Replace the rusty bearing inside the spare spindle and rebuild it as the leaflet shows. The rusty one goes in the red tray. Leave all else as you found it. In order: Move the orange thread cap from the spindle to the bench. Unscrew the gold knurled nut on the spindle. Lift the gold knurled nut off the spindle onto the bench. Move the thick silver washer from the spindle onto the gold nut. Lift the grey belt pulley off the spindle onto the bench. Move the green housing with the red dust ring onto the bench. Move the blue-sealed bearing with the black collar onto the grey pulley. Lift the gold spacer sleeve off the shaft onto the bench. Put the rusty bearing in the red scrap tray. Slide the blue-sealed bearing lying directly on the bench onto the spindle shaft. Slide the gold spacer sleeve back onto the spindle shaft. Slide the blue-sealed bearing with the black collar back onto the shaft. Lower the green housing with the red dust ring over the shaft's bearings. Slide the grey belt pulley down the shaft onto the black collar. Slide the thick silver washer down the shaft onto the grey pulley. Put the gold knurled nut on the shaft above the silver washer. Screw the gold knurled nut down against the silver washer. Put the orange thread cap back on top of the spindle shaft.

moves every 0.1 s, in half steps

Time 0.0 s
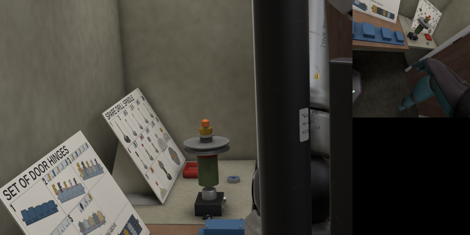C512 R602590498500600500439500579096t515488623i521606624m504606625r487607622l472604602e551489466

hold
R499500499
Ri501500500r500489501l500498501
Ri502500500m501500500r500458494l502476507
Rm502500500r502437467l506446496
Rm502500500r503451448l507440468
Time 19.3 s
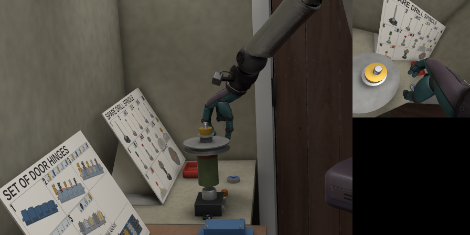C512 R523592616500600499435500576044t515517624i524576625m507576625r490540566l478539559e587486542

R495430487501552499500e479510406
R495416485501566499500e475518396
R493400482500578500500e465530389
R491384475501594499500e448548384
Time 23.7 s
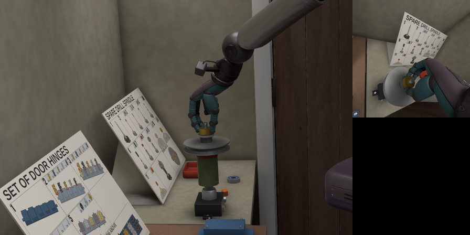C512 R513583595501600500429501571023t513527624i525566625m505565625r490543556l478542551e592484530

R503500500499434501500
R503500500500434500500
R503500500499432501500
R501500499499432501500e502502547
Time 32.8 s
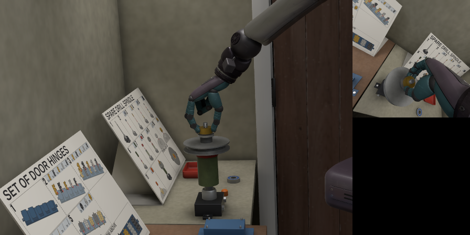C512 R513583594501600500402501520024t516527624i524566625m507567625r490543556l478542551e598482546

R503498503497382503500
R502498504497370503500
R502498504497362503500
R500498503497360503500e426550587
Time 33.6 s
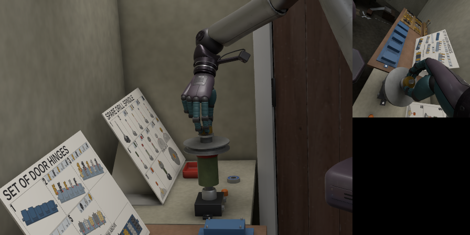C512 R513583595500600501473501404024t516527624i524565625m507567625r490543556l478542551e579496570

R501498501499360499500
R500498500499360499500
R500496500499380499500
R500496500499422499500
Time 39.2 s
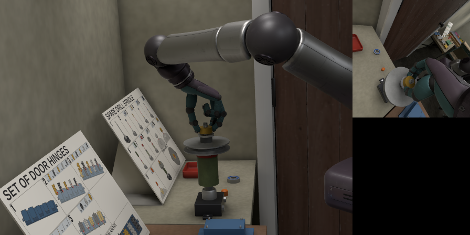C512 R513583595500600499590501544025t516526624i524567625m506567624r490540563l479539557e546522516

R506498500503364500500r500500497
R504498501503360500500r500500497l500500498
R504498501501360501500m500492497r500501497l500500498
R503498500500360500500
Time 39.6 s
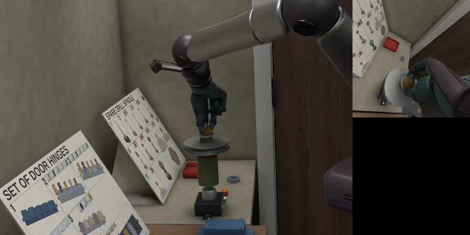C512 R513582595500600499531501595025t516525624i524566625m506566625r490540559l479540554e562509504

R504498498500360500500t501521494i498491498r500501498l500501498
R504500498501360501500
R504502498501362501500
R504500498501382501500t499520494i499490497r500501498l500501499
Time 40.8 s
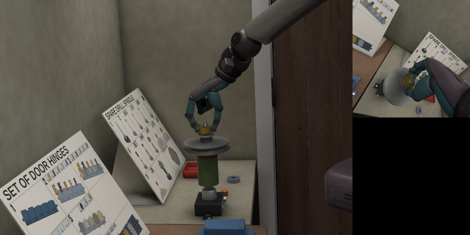C512 R513582595501600501403501524025t516526624i524566625m506566625r490543556l478542551e599482545

R503498500499400501500
R501498501497382503500
R501498501496370502500
R501498501496364502500
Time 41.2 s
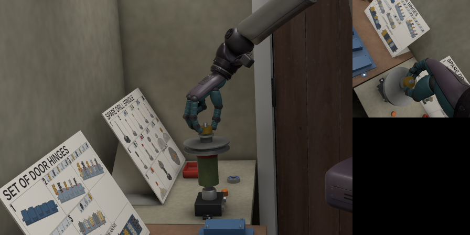C512 R513582595501600501409501459025t515526624i524566625m506566624r490543556l478542551e594485555

R501498501496360502500e426550587
R501498501496360502500
R501498501497360500500
R503498500497360500500
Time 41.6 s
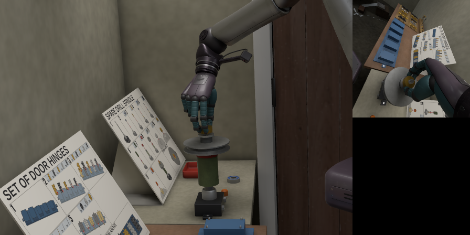C512 R513582595499600501465501406025t516526624i524566625m506566624r490543556l478542551e582493568

R503498500499360499500
R503498500497360497500e424562530
R501498501497360497500
R500496500497382497500
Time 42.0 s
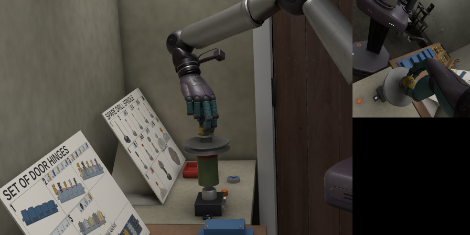C512 R513582595499600500543500410025t516526624i524566625m506566624r490543556l478542551e571502574

R503496500499426499500
Rt499520494
R503498500
hold
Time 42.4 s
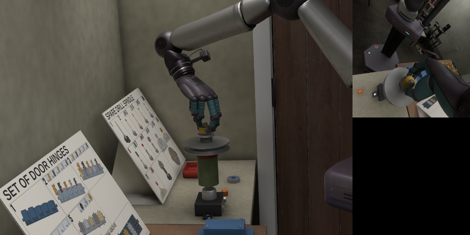C512 R513582595500600500562500422025t515526624i524566625m506566625r490543556l478542551e567505574

hold
R501498499500510500500t499512497i499494499m500495499
R501498499500526500500t500504499i500498499m500498499
R503498500500562500500t500499500i500501500m500501500
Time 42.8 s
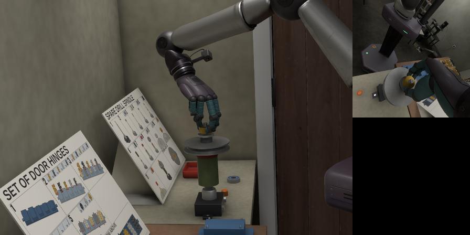C512 R513582595500600500556500417027t515525624i524567625m506567625r490543556l478542551e567505574

R503498500500598500500t500497500i500503500m500503500e538472498
R506498500500624500500t500496500i500504500m500504500
R504498498500636500500
R503498500500640500500i500502500m500502500r500499502l500499501
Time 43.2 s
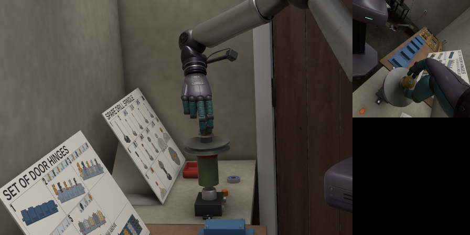C512 R513582594501600500491500400035t515521624i524571625m506571625r490543556l478542551e575499573

R503498500499642501500i499502500m500502500r500498506l500500503
R504498501500642503500r500499505l500499504
R504498501500642503500i500501500r500499503
R504498501501642501500r500500502l501497504e570448412
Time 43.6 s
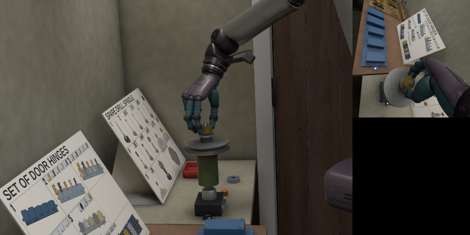C512 R513582594500600500422500437037t515521624i524573625m506573625r490541561l478540555e587489564

R506498500500640500500r500500502l501498503
R506498500501628501500r500500502l501499503
R507498501501614501500r500500502
R504498501501602501500r500500502
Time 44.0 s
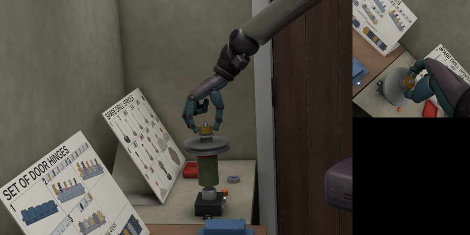C512 R513582595501600499400501504037t515521624i524573625m506573625r490541564l479539559e597483551

R504498501501590501500r500500502
R503498500501580501500l500500501
R501498499503572500500
R501498499503570500500
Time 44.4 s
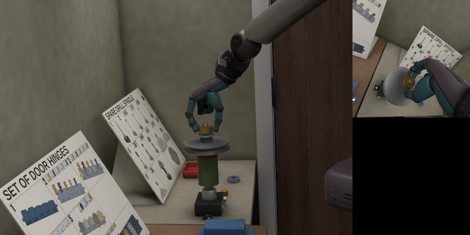C512 R513582595501600499412501548037t515521624i524573625m506573625r490541566l479539560e599482543

R501498499503570500500e469508426
R501498501503572500500
R501496501503572500500
R501496501503578500500
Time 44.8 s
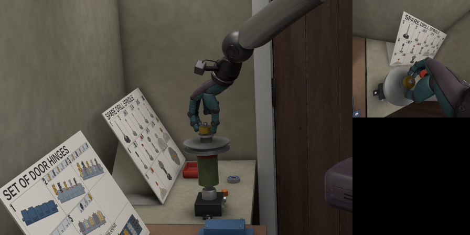C512 R513583595500600499438501579037t515521624i524573625m506573625r490541566l479539560e593484530

R501494501503598500500
R501496501503620500500
R501494501503634500500
R501496499503640500500
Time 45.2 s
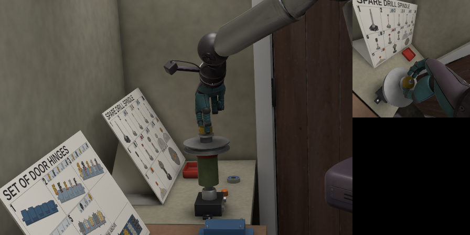C512 R513582595500600500500500600037t515521624i524573625m506573625r490541566l479539560e577494511

R503498500501640499500
R503500500501640499500
R501502499499640499500
R501502499499642499500
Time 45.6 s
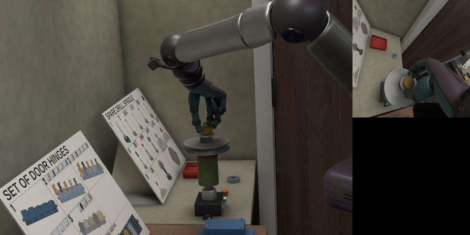C512 R513582595499600501572500570037t515521624i524573625m506573625r490541566l479539560e557512508

R503502500497642500500
R503502500496628499500e421570594
R504502498496588499500
hold
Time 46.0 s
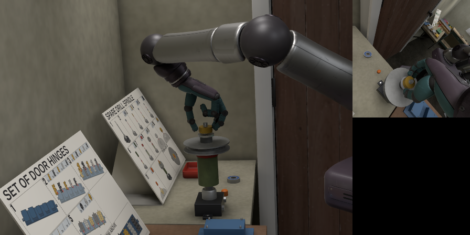C512 R513582595500600501599500512037t515521624i524573625m506573625r490541566l479539560e544524520

hold
hold
hold
Rt500501500i500498500m500498500
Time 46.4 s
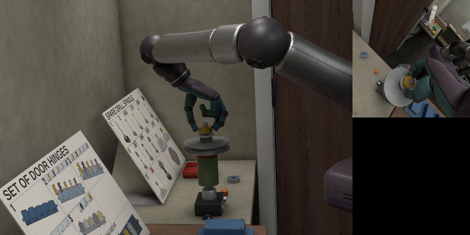C512 R513582595501600500600499508037t515521624i524573625m506573625r490541566l479539560e543524522

Rt500504500i500496500m500496500
R503498500500496500500i500496500
R503498500500494500500t500504500i500496500m500496500
R503498500500488500500t500503500i500497500
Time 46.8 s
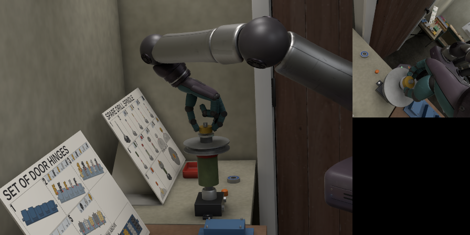C512 R513582595501600500599499510029t515524624i524569625m506568625r490541566l479539560e543524522

R503500500500476500500t500501500i499499500m500499500
R503500500499442501500t501509498i499496499m500496499r500500498l500501498
R503500500499404501500t501517495i499492498m500492497r500500497l501500497
R504498498500376500500t501519494i499491497m500491496l501500497
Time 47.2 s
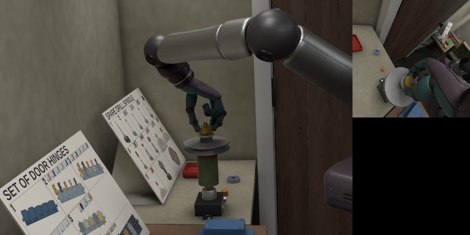C512 R513582595500600499590500544025t517527624i524567625m506567625r490541563l479539558e546521516

R504496498501364501500t500519495i499490498m500490497r500500497l501500497
R506496500503360500500i499491498m500490497r500500497
R506496500501358501500t499519495l500500498
R506498500503358500500r499500497l500500498
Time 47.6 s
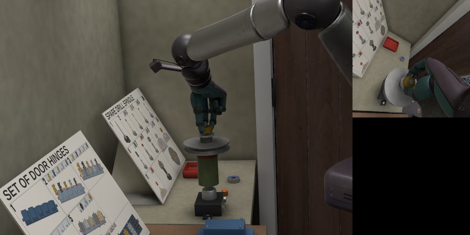C512 R513582595500600499532501595024t517526624i524565625m506566625r491540560l479539555e563506506

R506498500501358501500
R506500500501358501500t498517495i499494498m500493497r500501497l500501498
R506502500500362500500t498516495r500501498l500501498
R506500500501382501500t498514496i499495499m500494498
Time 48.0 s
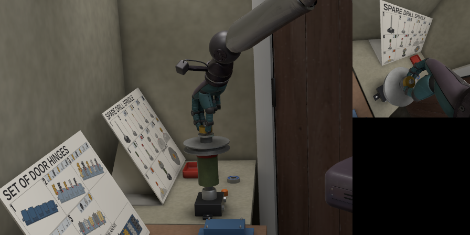C512 R513582595501600499455502589024t517527624i524566625m506567625r490541557l479540552e584489519

R504498498503406503500t498517495i499493498m500493497r500501499l500501499
R503498500503422503500t498519494i499492498m500491497
R504498501501430501500r500501499l500501499
R504498501500432500500r499501499
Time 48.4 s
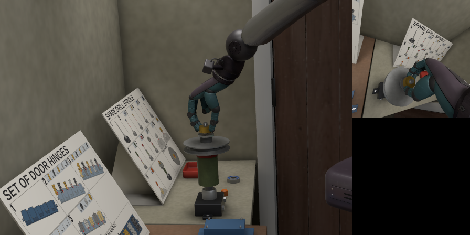C512 R513582594501600500420501560024t516527624i524566625m506567625r490542556l478541551e596482536

R504498501499432501500e524498559
R504498501499430501500
R503498503500428503500
R503498503500414503500
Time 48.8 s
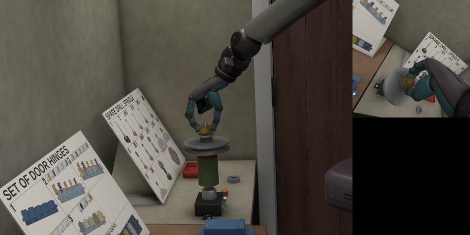C512 R513582594501600501403501524024t516527624i524566625m506567625r490543556l478542551e599482545

R503498503497400503500
R501498501497382503500
R501498501497370503500
R501496501497364503500
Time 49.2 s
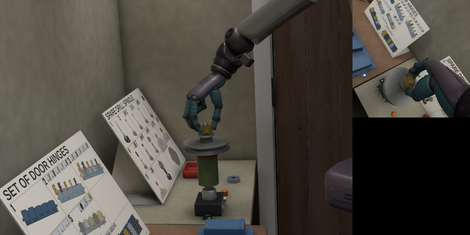C512 R513582594501600501409501460024t516527624i524566625m506567625r490543556l478542551e594485556

R501496501497360503500e426550587
R501496501497360500500
R501498501497358500500
R501498501497358500500
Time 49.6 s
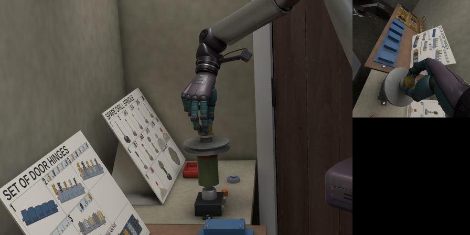C512 R513582595500600501465501406024t516527624i524566625m506567625r490543556l478542551e583493569

R501496501497358500500
R500496500499360499500e424562530
R500496500499360499500
R500496500499384499500t497519495r500501500
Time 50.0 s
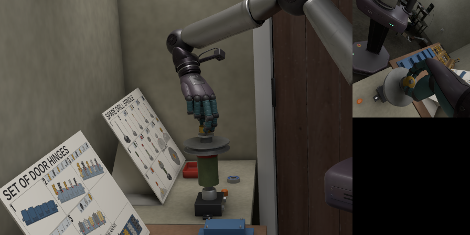C512 R513582595500600500543500410024t516527624i524566625m506567625r490543556l478542551e571503575

R501496499499426499500
hold
R501498499500488500500t497517495i499493498
Rt497514495i499494498m500492497
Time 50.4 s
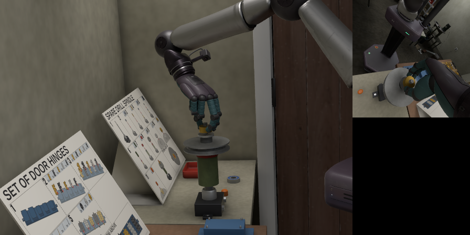C512 R513582595500600500562500422024t515527624i524566625m506567625r490543556l478542551e568505575

Rt497513497i499495499m500493498
Rt498509498i499497499m500495498
R501498499500510500500t499503500i500499500m500498500
R501498499500526500500t500499500i500501500m500501500
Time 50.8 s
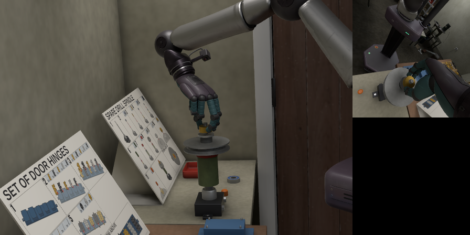C512 R513582595500600500560500420026t515526624i525567625m507568626r490543556l478542551e567505575

R501498499500562500500t500497500i500503500m500503500
R501498499500600500500t500495500i500505500m500504500e538472498
R504498498500626500500
R506496500500638500500m500502500r500499501l500499501
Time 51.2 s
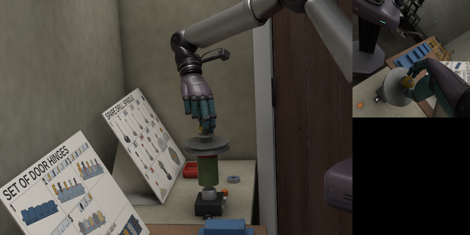C512 R513582594500600501511501401035t515521624i525572625m507572626r490543556l478541551e573502575

R506496500499640501500r500500503
R504496501499642501500i499501500r500499504l501498505
R504498501499642501500r500497505l501499504
R504498501500642503500r500498506e572442419
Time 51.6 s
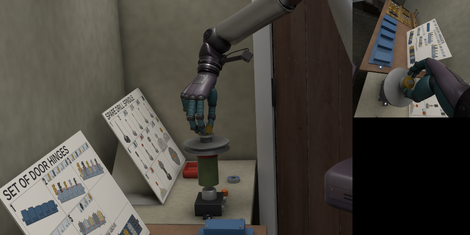C512 R513582595501600500436500423037t515521624i524573625m507573626r490540561l478539555e585492568

R504498501501642501500l500500502
R504498501501640501500r500501503
R504498501501628501500r500500502l500500502
R506498500501614501500
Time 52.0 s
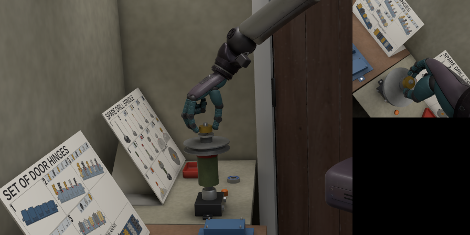C512 R513582595501600500401501489037t515521624i524573625m507573626r490541565l478539557e595484554

R506498500501602501500l501500502
R503498500501590501500
R501496499501580501500
R501498499501572501500l500500501
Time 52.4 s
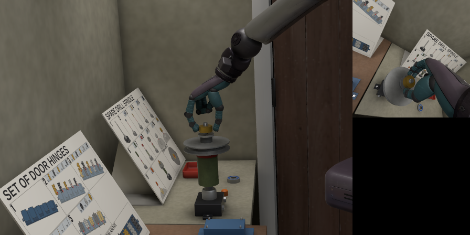C512 R513582595501600499408501539037t515521624i524573625m507573626r490540566l479539559e600482545

R501496499501570501500
R503498500501570501500e470508430
R501498501503572500500
R501496501503574500500
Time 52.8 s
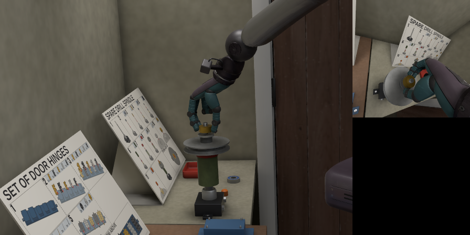C512 R513582595500600499431501572037t515521624i524573625m507573626r490540566l478539560e596483535

R501496501503584500500
R501496501503602500500
R501496501503622500500
R500494500503634500500
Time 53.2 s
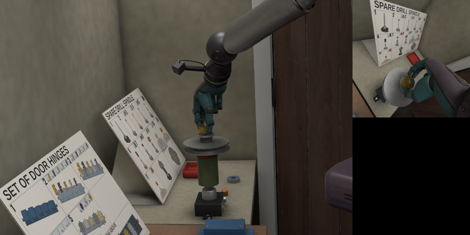C512 R513582595500600499482500598037t515521624i524573625m507573626r490540566l478539560e583490517

R501496499501640499500
R501498499501642499500
R503502500499642499500
R501502499499642499500
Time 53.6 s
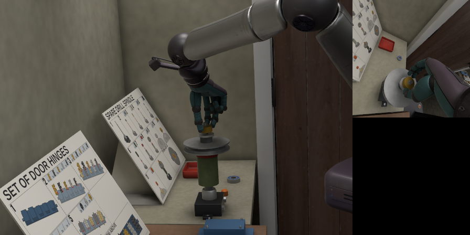C512 R513581595499600501558500581037t515521624i524573625m507573626r490540566l478539560e562507507

R504504498499642499500
R503504497499642499500
R504502498496624499500
R503502500496582499500
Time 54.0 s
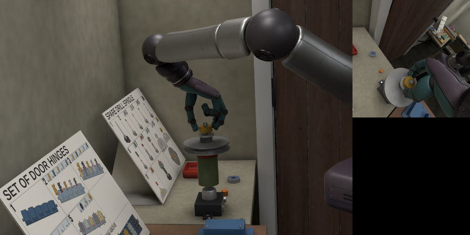C512 R513581595500600502598500519037t515521624i524573625m507573626r490540566l478539560e546521519

hold
hold
R504500498497504500500
hold
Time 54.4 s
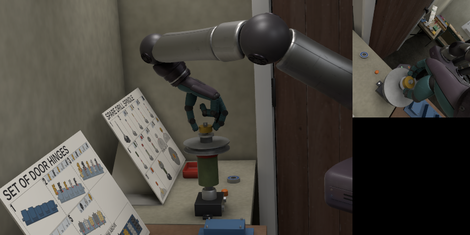C512 R513582595501600501600499508037t515521624i524573625m507573626r490540566l478539560e544523523

hold
Rt500504500i500497500m500496500
R501498499499498501500t500505500i500495500m500495500
R501498499499496501500t500505500i500495500m500494500
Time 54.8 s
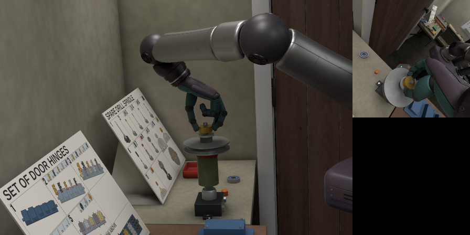C512 R513582595501600500600499509030t516524625i524569625m507569626r490540566l478539560e544523524

R503498500500494500500t500501500i500499500m500499500
R504498498500488500500t500507498i500498499m500497498r500500499l501500499
R503498500500478500500t501514496i499495498m499494497r500500497l501500497
R503498500501442501500t501518495i499493498m499493497
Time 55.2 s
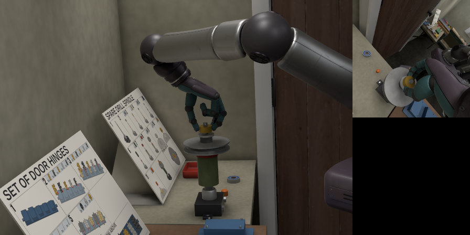C512 R513582595501600500599500517026t516526624i523567625m506567625r490540564l479539558e544522522

R506498500501404501500r500500497l501500497
R506496500501376501500t500518495i499493498m500492497r500500497
R506496500500364500500l500500498
R506496500501360499500r500500497l500500498
